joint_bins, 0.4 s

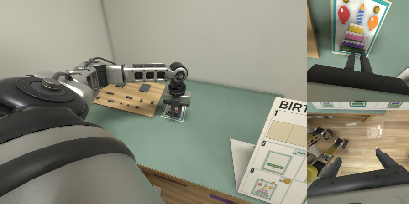R joints 130 71 -124 132 -78 85 11, 319 -271 1037, 0 0 -100, 71 -71 0, 100. L joints 50 58 -60 97 -101 84 65, 427 285 871, -4 -16 -99, 52 -84 12, 16. Torso joints 446. Base. Head 49 44. Camera 94 62 1323, 47 55 -69, 75 -66 0

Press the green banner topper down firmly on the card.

128 128 128 128 128 128 128 231 131 130 130 131 130 133 130 37 128 128 128 128 128 128
